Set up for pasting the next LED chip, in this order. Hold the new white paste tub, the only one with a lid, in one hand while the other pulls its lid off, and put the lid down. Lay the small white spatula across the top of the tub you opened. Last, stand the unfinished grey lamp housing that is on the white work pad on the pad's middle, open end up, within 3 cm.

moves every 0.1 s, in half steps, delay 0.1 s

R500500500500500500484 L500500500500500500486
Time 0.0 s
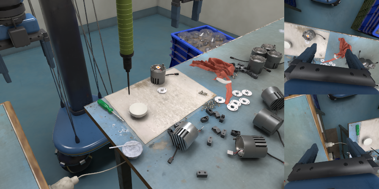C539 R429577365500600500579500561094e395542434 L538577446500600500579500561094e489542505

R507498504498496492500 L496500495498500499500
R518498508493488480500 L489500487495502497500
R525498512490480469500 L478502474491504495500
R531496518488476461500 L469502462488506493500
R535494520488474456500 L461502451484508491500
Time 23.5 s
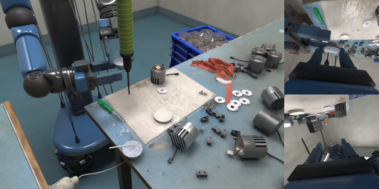C539 R478593393594500534466501594062e390573443 L484587394522574436594500533052e464573506

R478518462481514521500 L517534478503506502500
R494522462474520529500 L528554467503510502500
R504524461472522533500 L534568460504512500500
R507524458471522534500 L536576456504514500500
R507524456470524533500 L534572457503514502500
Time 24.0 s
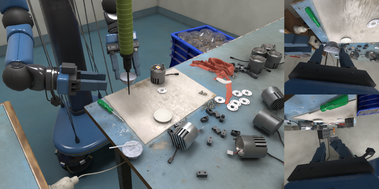C539 R472599381595529515480515597040e386574447 L490601385517577438597500526052e468569499

R505524455470524533500 L528564463503512502500
R504524456470524533500 L519556474
R504522456470524533500 L510548490500502500500
R504520456469522535500 L503538499
R504518456469522535500 L500524500
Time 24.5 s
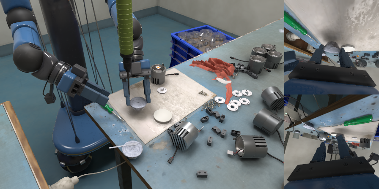C539 R473605370582555485492536593040e388575450 L496617378511578439598500519052e471565492

R502518455470524533500 L500514500
R500520456470524533500 L499506502
R500520456469524535500
R500518456470524536500
R500516456471524534500
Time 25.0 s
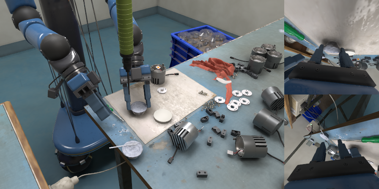C539 R474610358555568452495560580040e394574450 L496620378512578438598500519052e471565492

R498516455470524533500
R498512460471522532500
R500508468475518527500
R498506478485512519500 L500502500502500501522
R498502492493506508500
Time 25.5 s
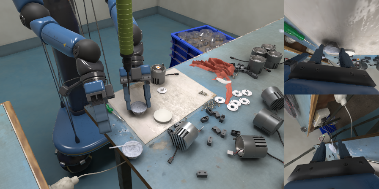C539 R474614347523563426489578562040e404570446 L496620378512578438598500519052e471565492

R498500499
hold
hold
hold
hold
hold
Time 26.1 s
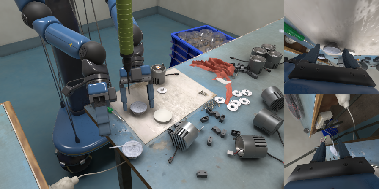C539 R474614345519561423488579560040e406569445 L496621378511578439598500519074e471565492

R502508492499500502480 L498488508
R504516484 L496476519
R506518478 L496464528
R507518476 L495456534
R507518476 L495462529
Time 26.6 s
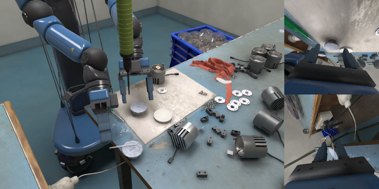C539 R475618342518561423488579560025e408567443 L495615383511578439598500519074e471567496

R504516481502500501500 L495474520
R501510489 L497486510
hold
L500500500
R499498502500500500480
hold
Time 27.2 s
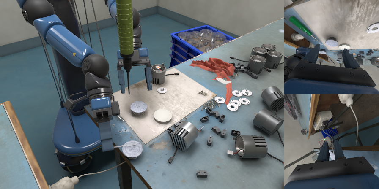C539 R476621338518562423487579560020e411564438 L494610387511578439598500519074e470570500

R500500500
hold
hold
hold
hold
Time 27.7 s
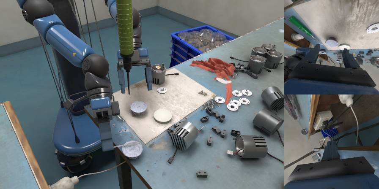C539 R476621338518562423488579560000e411564438 L494610387511578439598500519074e470570500

hold
R500486504 L507492513501500498508
R497470510 L516486529504500500500
R493464528 L527478550510496503500
R488468550 L535474568516494504500
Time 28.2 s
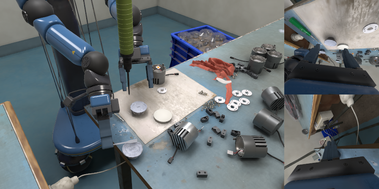C539 R476617340518562423487579560000e408566441 L497608391511580441598500519079e470571504

R484482574 L540476580522492506500
R487496589 L542482584527488509500
R502504593 L539488577532486509500
R523504589 L535494568534488510500
R540504580 L532498562534488510500
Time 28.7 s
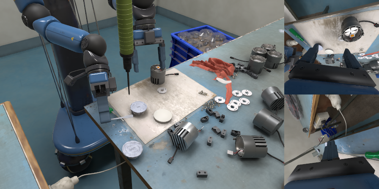C539 R473614359518562423487579560000e400573454 L506603410510591459596502528082e473572506

R548504569 L528500557533488507500
R541502549 L522502547528488507500
R526502531 L516502537522490506500
R512502516 L508500518
R503500506 L502498505
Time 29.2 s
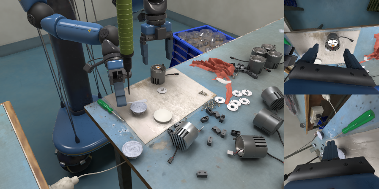C539 R483615376518562423487579560000e403574459 L513603424506599485593500538082e478569502

L499498502502500501500
hold
hold
R499512497
R498522496 L500500500
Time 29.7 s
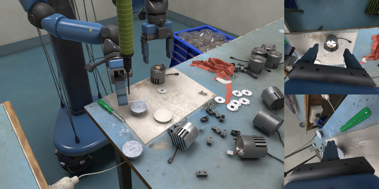C539 R484615376518562423487579560000e403574459 L513603425505599487592500538082e478569502

R499522497
R501518498500500500510
R500510500
hold
R500500500
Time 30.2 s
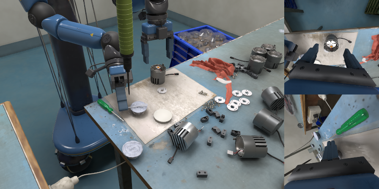C539 R484620376518562423487579560010e403573459 L513603425505599487592500538082e478569502

hold
hold
hold
R490492506 L499510497
R480484514 L500522496
R472478521 L500534496
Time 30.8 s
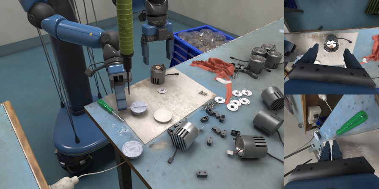C539 R482619376518562423487579560011e403574459 L513605425505599487592500538082e478569502

R466470524500500500540 L501540494
R459462527 L501540494
R459456527 L501538494
R467464522 L500532496
R475476516 L499522497
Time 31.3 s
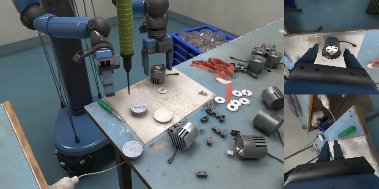C539 R472609383518562424487579561024e392577465 L513615423505599487592500538082e478569502

R487488507 L501512498
R497496501
hold
L500498500500500500464
hold
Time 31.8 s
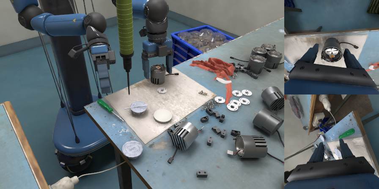C539 R470607385518562423487579560051e389578467 L513618423505599487592500538082e478569502

hold
hold
hold
hold
hold
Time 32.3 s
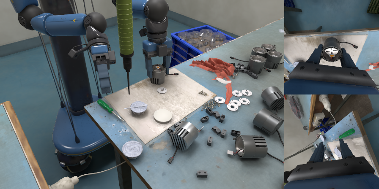C539 R470607385518562423487579560051e389578467 L513617423505599487592500538058e478569502

hold
L499488493
L500476484
L501468466
L502468448
L505478427
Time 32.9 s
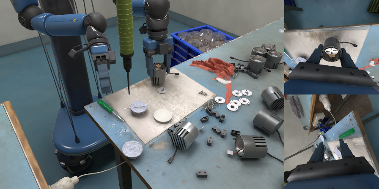C539 R470607385518562423487579560051e389578467 L514613417505599487592500538057e479567499

L505492413
R500500500 L505500418
L504506431498500499500
L503518454
L501528473
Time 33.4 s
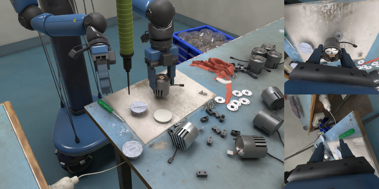C539 R470607385518562423487579561051e389578467 L515612397505599488592500538057e483553480

L501526487
L500520496500500500522
hold
L500504500
hold
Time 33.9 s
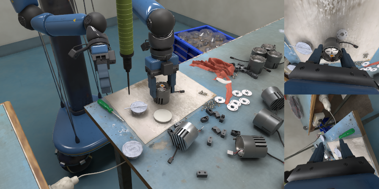C539 R470607385518562423487579560051e389578467 L515617394506599487592500538057e484548476

hold
hold
hold
L499498502
hold
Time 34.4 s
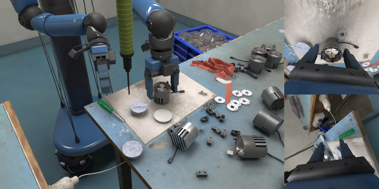C539 R470607385518562423487579560051e389578467 L515618394505599487592500538079e484548475

hold
hold
L499486502
L498470503
L497450505
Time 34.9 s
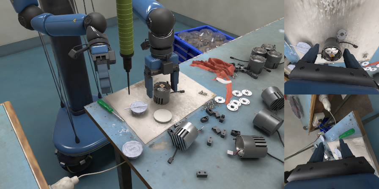C539 R470607385518562423487579560051e389578467 L515616394505599487592500538079e484549476

L496434507
L498428508
L499428506500500500500
L498442503
L499460502
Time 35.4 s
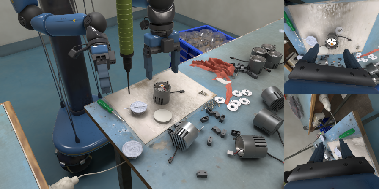C539 R470607385518562423487579560051e389578467 L515598396506599487592500538079e484551478

L499480502
hold
hold
hold
hold
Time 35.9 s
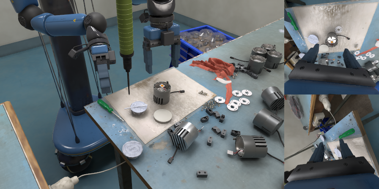C539 R470607385518562423487579560051e389578467 L514594396505599487592500538079e484550478

hold
hold
hold
hold
hold
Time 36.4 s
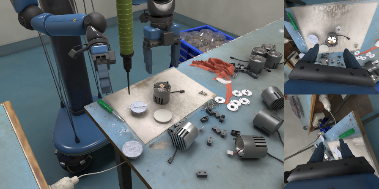C539 R470607385518562423487579560051e389578467 L514594396505599487592500538079e484550478

done
